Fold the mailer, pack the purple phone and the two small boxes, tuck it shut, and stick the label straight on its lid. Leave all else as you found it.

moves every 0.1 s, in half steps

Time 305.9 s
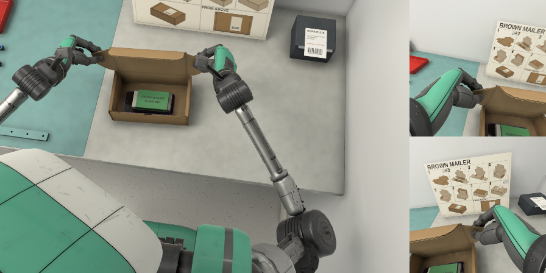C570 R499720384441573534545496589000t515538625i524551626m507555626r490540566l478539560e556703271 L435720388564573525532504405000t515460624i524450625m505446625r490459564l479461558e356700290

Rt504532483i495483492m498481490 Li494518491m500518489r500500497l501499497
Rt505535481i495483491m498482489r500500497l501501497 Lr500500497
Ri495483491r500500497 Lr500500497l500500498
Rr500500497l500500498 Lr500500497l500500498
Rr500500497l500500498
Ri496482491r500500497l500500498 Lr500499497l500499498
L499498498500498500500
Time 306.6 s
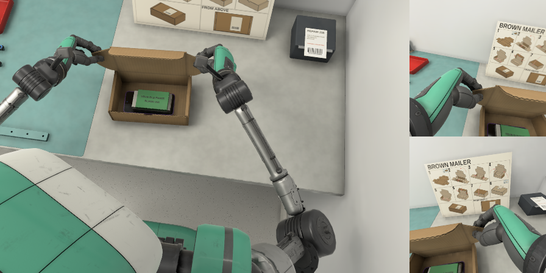C570 R499720384441573534545496589000t514539624i523550625m506553625r490540559l479540555e556703271 L435720388564573525532504405000t514459624i523449625m505446625r490459558l479460553e356700290

R500500496498506501500r500501498l500501498 L499500498500494500500
R499500494498514501500 L500500496500486500500r499499499l500499499e507508497
R497500488500524500500 L502500490500476500500
R496502486500534500500r500501498l500501498 L502500486500466500500
R494502483501540502500 L505502482499460498500
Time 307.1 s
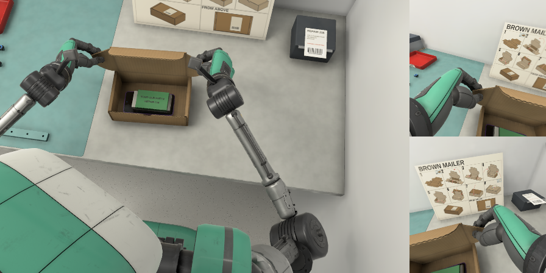C570 R499720383446573542558496581000t514539624i523550625m506553625r490541557l478541552e552707270 L436720387560573534546504411000t514459624i523450625m505446625r490458556l478458551e359704288

R491502482499542503500 L507502481499458498500
R487502482499540503500m498481489r499502499 L510502480499460498500
R483502484499540503500e449526504 L515502480499460498500
R477502484501538502500 L519502480499462498500
R473502484501536502500 L524502480499464498500
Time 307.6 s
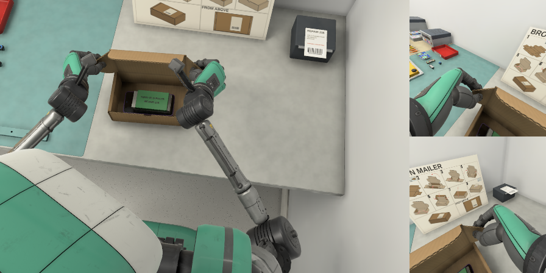C570 R497720379463572559583497556000t514540623i523550625m507553625r490543555l478542551e540714269 L437720383545572553574503433000t513459623i523449626m505445626r490458556l478458551e373713286

R466502485501530502500 L529500482499470498500t507467482i495519490m499520488r500499499e560518514
R464502488499526503500 L535500486499474498500
R462502494498518501500 L537500489500482500500i494521489m499518489
R461502496498510501500t504533482i495479489m498485490 L539500493500490500500i494523489m499516491
R458502500 L539500497
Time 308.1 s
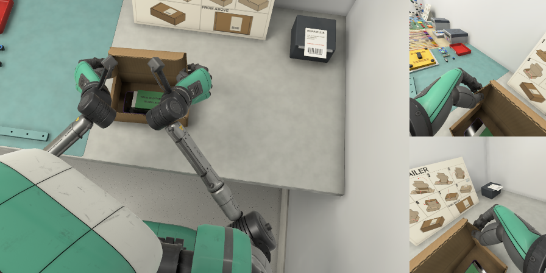C570 R492720377475572565593497538000t517539624i523553626m507550624r490543555l478542551e528717272 L441720380533571561587502450000t517459624i524446626m506449624r490457556l478458551e385717288

R456504501501498502500 L540502496499502498500t502466481i493523489m499513492
R461516488511496499500t502534481i495477489m499485491 L533514482510504498500t502465481m500514492
R464528471521492501500e516512459 L528526467521508497500
R468538460527490501500e531512443 L523536456527510496500
R470546461527488501500 L521540457527512496500
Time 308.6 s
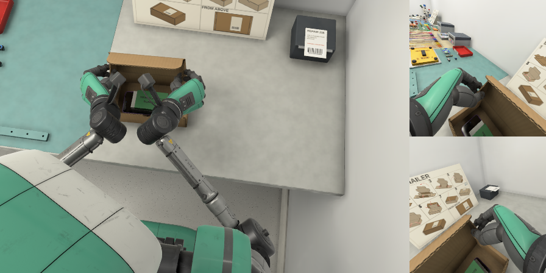C570 R489721373480565574594492533000t520542623i523558627m506552625r490543555l478542551e529719267 L444722376530565570589508455000t521457623i526441628m506447625r490457556l478458551e385719283

R473552466527488501500 L520546464527512496500
R476556472527488501500 L519550466527512496500e469500466
R475562476527490501500 L519556471527510496500
R478564482524490500500 L519558475526510499500
R479564488520490500500 L518558482521512499500
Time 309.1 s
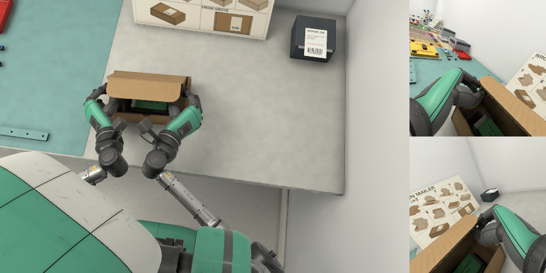C570 R488730365481543588594481529000t522543622i524560628m506552625r490543555l478542551e533720255 L444730368531543585589518458000t522456623i527439628m506447626r490457556l478458551e379719274

R480560492515490499500t498530484i494471488 L518554487515512499500
R482542495507490501500 L517538494
R484524499 L517520499500510500500
hold
hold
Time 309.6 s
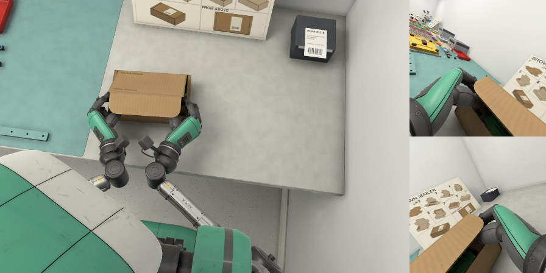C570 R487737363480533592593478528000t525544622i527562628m506549624r490543555l478542551e532721253 L445737366532532589589522460000t522456623i527438628m506448625r490457556l478458551e379720273

hold
Rt497515493i496484495m500493496 Lt498483492i495516495m500508495
R484508503t499500500i500499500m500500501 Lt500499500i500501500m500501500
Rt500499500i500501500m500501500 Lt500501500i500499500m500499500
R488506503497492499500t499498500i499500500m500502500 Lt499502500m500498500
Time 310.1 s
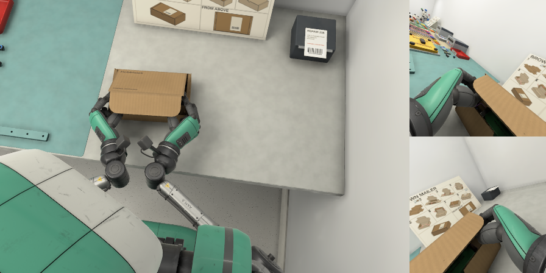C570 R486738363479534592593478529001t527543623i527567629m506550624r490543555l478542551e532721253 L446738366534533588588521458002t524458624i527433629m506448625r490457556l478458551e379720273

Rt499498500i499499499m500503499 Lt498502500i500499500m500497500
Rt499497500i500502500m500503500 Lt498502500i499500499m500497500
Rt494489501i498500496m500510500r500498504l501498502 Lt495510500i498496497m499490500r500501504l501502502
Rt492488501i498501495m500510501r500499503l500499503 Lt493513500i498497496m500488500l501503503
Rt492492501i498503495r500498507l501498506 Lt494509500i498496495m500489500r500502508l500502505
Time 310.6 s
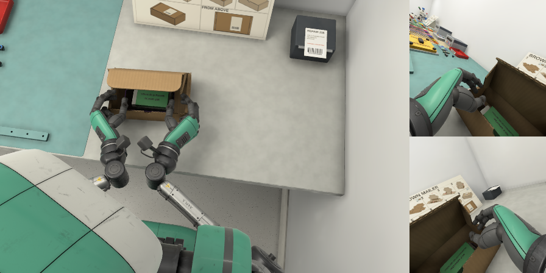C570 R485738363477534591592478531018t520531624i524567625m506561625r490542559l478541553e533721253 L447738366535534587587521456021t518470624i525430626m506437624r490458559l479461554e379720273

Rt495498501i499502497r500499505l500500504 Lt497502501i498501496m500492501r500501507
Rt497500501i499497500r500500502l500500502 Li499504499r500500506l501500503
Ri500495501m500501500r500500502l500500502 Lt499499500i500506501m500498500r500500505l501500502
Rt499500500 Lr500501504
Ri500497501r500500502 Li500503501m501500500l500500502
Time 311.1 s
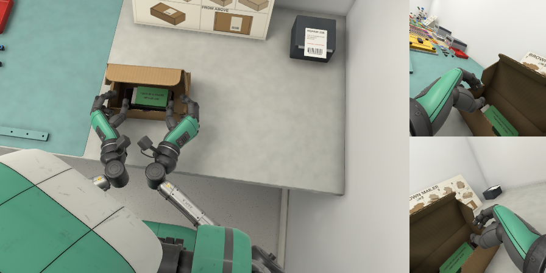C570 R485738363477534591592478532018t516530625i524564625m506563625r490541564l478540558e533721253 L447738366536534587587522456021t515470624i524436625m506433625r490460568l479461558e379720273

Rm501501501r500500502l501500501 Lm500501501
Rm501502501 Lm500502501r500500501
Rr500499501 Lm500502500
R506490488496496497500t499494500i500506500m500506500l500499501 L490490489497504504500t500507500i500493500m500494500
R518472467490490494500t499489500i500511500m500511500e547484478 L476472469490510507500t500511500i500489500m500488500r500500499
R529462458484484490500t500485500i500516500m499515500e572474470 L464462462484516512500
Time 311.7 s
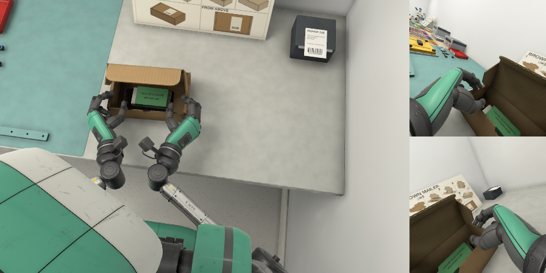C570 R486738362476536590591478534025t515527625i524567626m507567625r490540566l478539559e537719251 L445738364536536586586522454027t515474624i524433625m507431625r490460569l479461559e374718271

R534468464479478488500t500483500i500517500m500516500e581464475 L459466471481522516500m500497500r500500498
R538478482477476484500t500486500i500513500m500513500e578460487 L459478488478526519500r500500498
R539480499476474482500 L459482506476528520500m500502500e418440519
R537484509474474483500 L460484514476528520500r500499499e424436527
R537482513474474483500 L462482518478528519500
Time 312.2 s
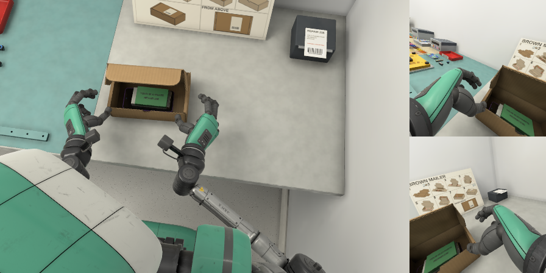C570 R494732356465555576580475555065t515507625i524587626m507587626r490540566l478539560e556709249 L436732360545557569571524434040t515481624i524426625m507425626r490460567l479461559e354705273

R536484512474474483500 L461482516478526519500
R538482511476474482500 L462482518476526520500
R536482512476474482500 L464484517477528522500
R535480512476474482500 L467484520481530520500
R523470516479474479500 L473486522488530521500
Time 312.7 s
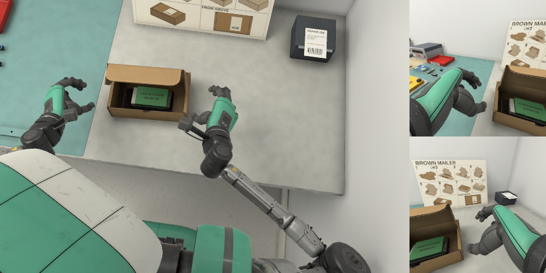C570 R503728358460575553561479576066t515506625i524587626m507588626r490540566l478539560e569694254 L427728363547576545548520415040t515481624i524426625m507425626r490460566l479461559e341688279

R511456519484476476500 L481490525492532521500
R500444522489476472500 L486492527499534521500
R493440523491474471500 L489490527500536520500
R493440523490474469500e502470552 L489492527500536520500
R494440525492476469500e499470554 L491490528500536520500
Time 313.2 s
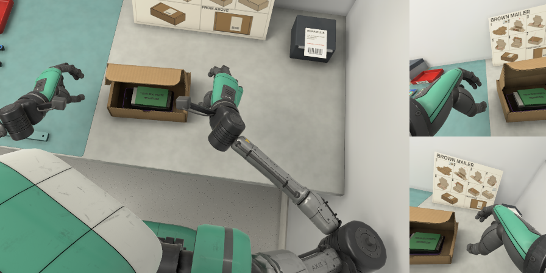C570 R505716363471589534535477591066t515506625i524587626m507588626r490540566l478539560e573686264 L422726369542586527515523404040t515481624i524426625m507425626r490460566l479461559e337677283

R480442523494476469500 L491492528500536520500
R454446520495474471500 L490492527501536521500
R426454517498472472500 L490492527501536521500
R405458514502472472500 L490492527500536520500
R393464513503472474500 L490492527500536520500
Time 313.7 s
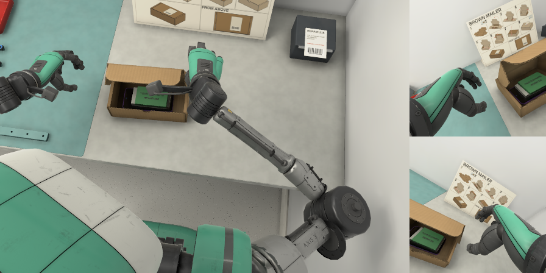C570 R493703367488596527508474596066t515506625i524587626m507588626r490540566l478539560e565685282 L420725376533593516480524405040t515481624i524426625m507425626r490460566l479461559e337672288

R388464511503474474500e429494589 L490492525500536520500
R411472509503478479500 L496494524502536519500
R453484504 L503498525504538514500
R489496501 L511504523504540509500
L517506523505542506500
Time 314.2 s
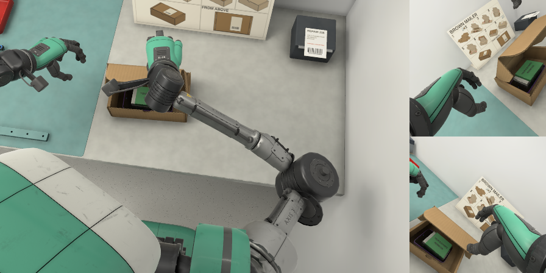C570 R476698369498596527489472596066t515506625i524587626m507588626r490540566l478539560e554683295 L419724382524597510449521417040t515481624i524426625m507425626r490460566l479461559e340671294

L521510521506542504500
L522510523505540502500
L519510522505540502500
L519510522506542504500
L521510521506542504500
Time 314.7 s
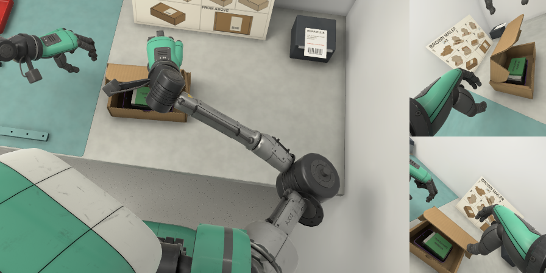C570 R476698369497596528490472596066t515506625i524587626m507588626r490540566l478539560e554683295 L424727388524597505422522441040t515481624i524426625m507425626r490460566l479461559e347677303

L522510523506542504500
L522510523505540502500
L520510524507540501500
L520510524506540504500
L520510524506540504500e563496550
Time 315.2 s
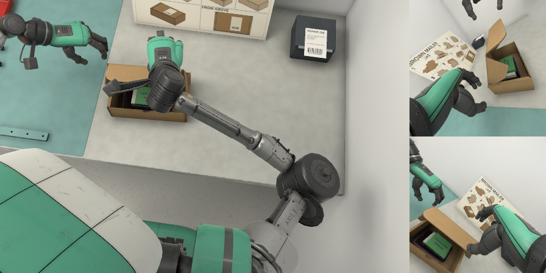C570 R476698369497596528490472596066t515506625i524587626m507588626r490540566l478539560e554683295 L429730394523597502407523473040t515481624i524426625m507425626r490460566l479461559e361682313

L522510523506540504500
L520510524506540504500
L517508516506532504500
L509504509504518503500
hold
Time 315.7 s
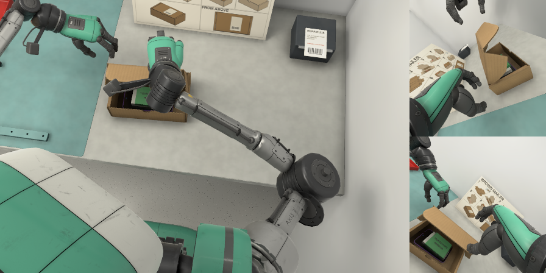C570 R476698369497596528490472596066t515506625i524587626m507588626r490540566l478539560e554683295 L433732398521598500402521502040t515481624i524426625m507425626r490460566l479461559e377680323

L497500499500500500500
hold
R498500501497500499500 L506504499
R494506510484498499500 L540524501
R484514518470498497500 L576546502
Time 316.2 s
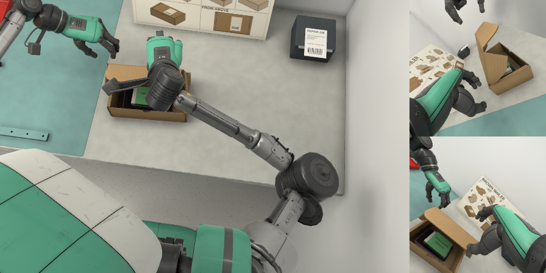C570 R475698370497597524489476596066t515506625i524587626m507588626r490540566l478539560e553683296 L436733398521598500402521502040t515481624i524426625m507425626r490460566l479461559e379680324

R480518523462496494500 L598560502500502500500
R477520522459496493500 L596556501500502500500
R477518522460496495500 L575540495
R476518520460496495500 L553522490
R476518520460496495500 L534512488
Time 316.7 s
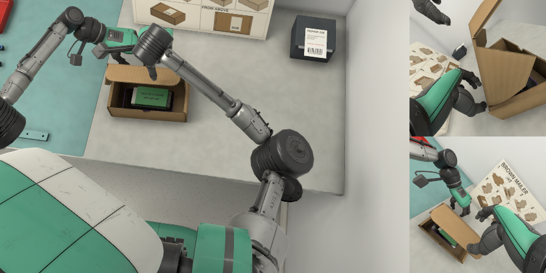C570 R471704374502599489486511598066t515506625i524587626m507588626r490540566l478539560e539679307 L456745398521598499402521503040t515481624i524426625m507425626r490460566l479461559e396683326

R475520521460496495500 L525508488
R475522523462496494500 L516504492
R479524521464496495500
R485530510
R491532500497500499500
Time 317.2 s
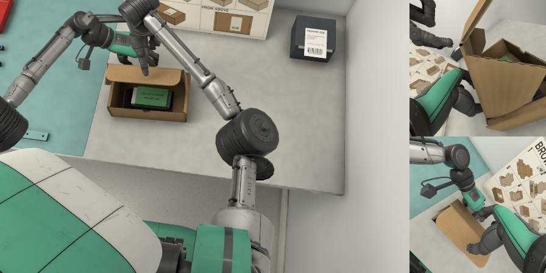C570 R465709378507591460483541590066t515506625i524587626m507588626r490540566l478539560e523673314 L460746396521598499402521503040t515481624i524426625m507425626r490460566l479461559e396685326

R497524495
hold
R502500499503500501500
hold
hold
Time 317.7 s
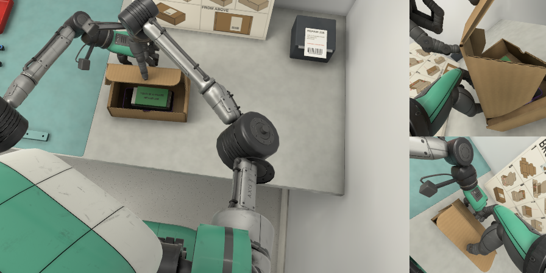C570 R465712377507592462483539591066t515506625i524587626m507588626r490540566l478539560e524675313 L460746396521598499402521503040t515481624i524426625m507425626r490460566l479461559e396685326

hold
R501512488504500500500
R500526478508500503500
R502536471510500502500
R502534471512500503500
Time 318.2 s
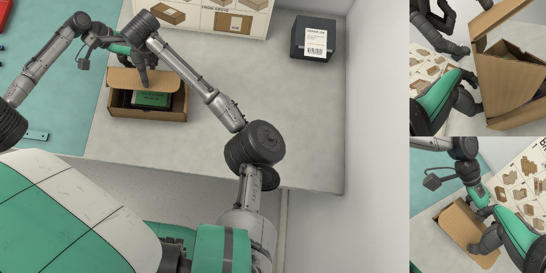C570 R465717373506594467483533593066t515506625i524587626m507588626r490540566l478539560e528680311 L460746396521598499402521503040t515481624i524426625m507425626r490460566l479461559e396685326

R500532476519500502500t501501500
R500530480526500503500e544528472
R500534480529500504500
R501534479531500505500i500497500
R501540484532500507500
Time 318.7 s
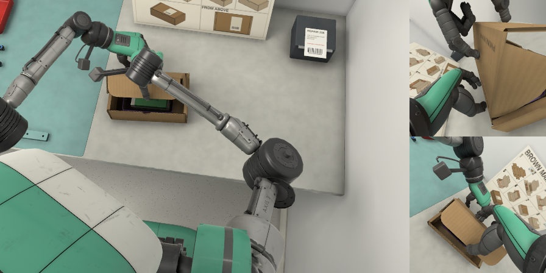C570 R464724369502600491482509598070t516504624i524589625m507588626r490540566l478539560e538687304 L460746396521598499402521503040t515481624i524426625m507425626r490460566l479461559e396685326

R501542493531500505500t500503500i500499500m500499500
R502542508521498503500t499509500i500498500m500497499r500500499l501500499
R502536519512498503500t499511500m500496499r500500497l501501498
R502530514510500502500l501500497
R503526501512500501500t500507500r500500497l500500497
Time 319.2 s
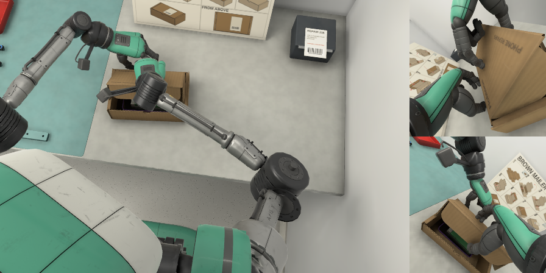C570 R464731371499600507482493598064t514508624i524588625m507585624r490540563l479539557e542692298 L460746396521598499402521503040t515481624i524426625m507425626r490460566l479461559e396685326

R502522490t501508500i500496500m500497500r500500497
R502520490503500501500t501506500l500501498
R501522493500502500500t501504500i500497500m500497501r500501498
R500524496503500501500t500503500m500498501
R501522497t500502500i500498500r500501501l500500501
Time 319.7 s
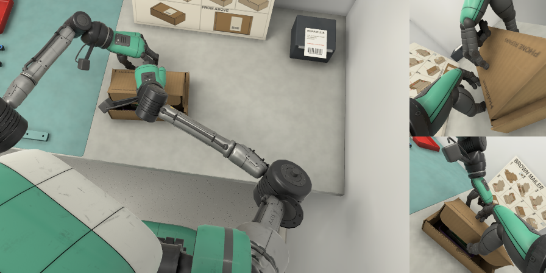C570 R464734370497599514482486597065t516507624i524587625m506587624r490541560l478540555e544695295 L460746396521598499402521503040t515481624i524426625m507425626r490460566l479461559e396685326

R501518497
Rt499503500i500499501r500500502l501500502
Rm500498501r500500502
hold
Rt499504500i500499500r500500501l500499501
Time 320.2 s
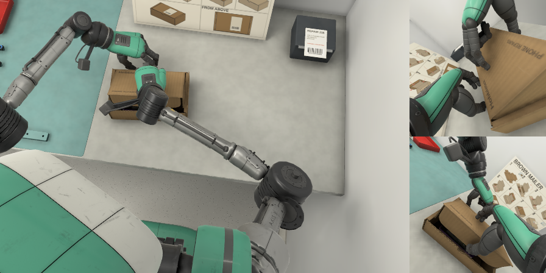C570 R464734370497599514482486597067t516505624i523587625m506587625r490541563l479540557e544695294 L460746396521598499402521503040t515481624i524426625m507425626r490460566l479461559e396685326

Rr500500501
hold
R501514502494500496500
R500516500487498495500
R498520496478496495500
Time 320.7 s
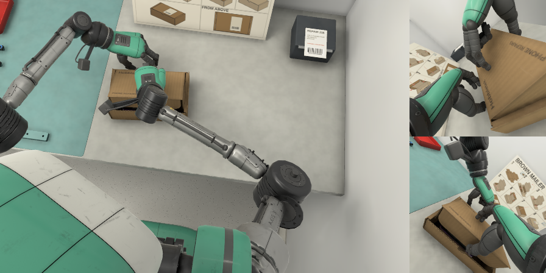C570 R464735369498599512482487597068t516504624i523587625m506587625r490541564l479539558e543695295 L460746396521598499402521503040t515481624i524426625m507425626r490460566l479461559e396685326

R500522496473498495500
R499524494476498496500
R498522492478500495500t499510500i500496500m500495500
R498522490478500495500t499516500i500493500m500492500r500500498l500501498e486490513
R498522487478500495500t500519500i500491500m500490500r500500497
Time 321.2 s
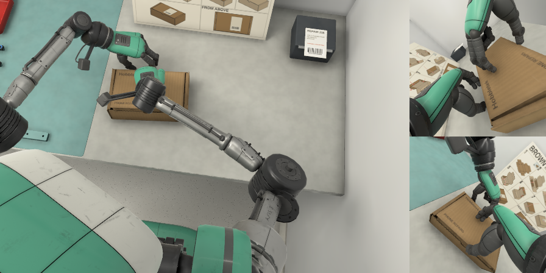C570 R464737368500600498481502598071t516503624i523589625m506589624r490541563l478539557e541693297 L460746396521598499402521503040t515481624i524426625m507425626r490460566l479461559e396685326

R498520487480498496500l501501498
Rt500492500i501502500m500505500r500500502l500500502
R501512493m501507501r500501503l500500502
Rt499490500
Ri501499501r500500502l500500502
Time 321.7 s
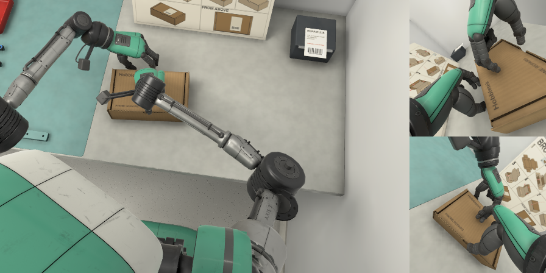C570 R464738366502600492481509598066t515507624i523589625m506585625r490541565l478540559e540692298 L460746396521598499402521503040t515481624i524426625m507425626r490460566l479461559e396685326

Rm500503501
Ri501498501
Rt500501500m500501501r500499501l501499501 Li500501500m500501500
R509492496t500507500i501493500m500494500 L483478501500496500500t500496500i500505500m500506500
R520460491t500513500i501488500m500489500 L459446497499492503500e419492492
R539432488t500512500i500488500m500488500 L438422485500490504500t500496500i500505500m500506500e386484483
R555426481497500499500t500510500i500488500m500490500 L432418468500492504500t500497500i500505500m500505500e387478476
